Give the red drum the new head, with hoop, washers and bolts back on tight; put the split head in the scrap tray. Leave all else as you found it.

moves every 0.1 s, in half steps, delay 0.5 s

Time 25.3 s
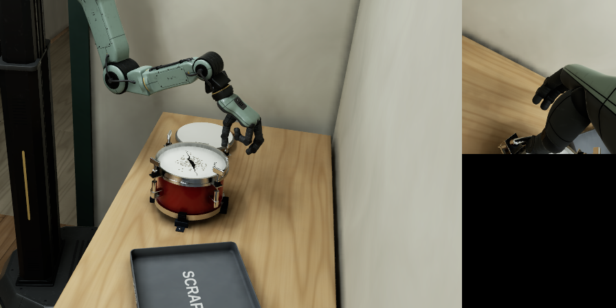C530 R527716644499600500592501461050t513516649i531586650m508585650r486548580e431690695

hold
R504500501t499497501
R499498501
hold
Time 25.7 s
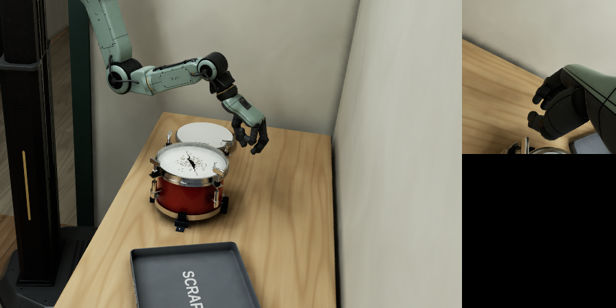C530 R530717645500600500592500460024t525542645i531586650m508585650r486548580e432689695

hold
hold
R483502495
R469502492
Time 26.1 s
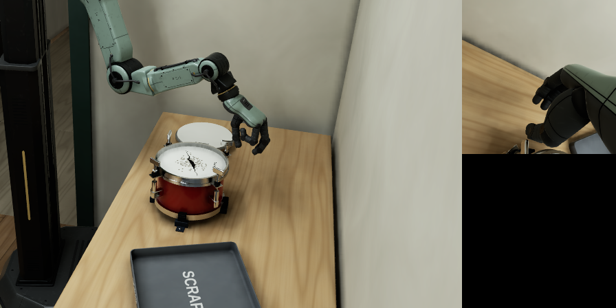C530 R531717645500600500592500460039t520527648i531586650m508585650r486548580e433689695

R480500503
R500500520t500498500
R504500537
R495500548
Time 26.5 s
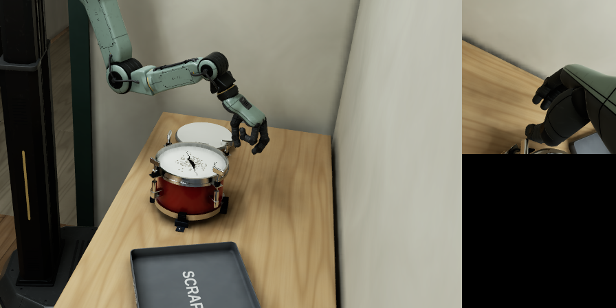C530 R531717645500600500592500460040t519526649i531586650m508585650r486548580e433689695

R473500540t504497500
R451502520t504495501
R449502487
R461500460t501495501
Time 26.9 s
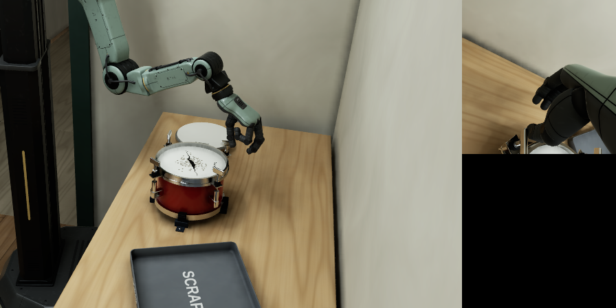C530 R527717645500600500592500460038t517528649i531586650m508585650r486548580e430690696

R493500446t499496500
R523500450t497498500
R545500471t496500500
R552498497t496503500
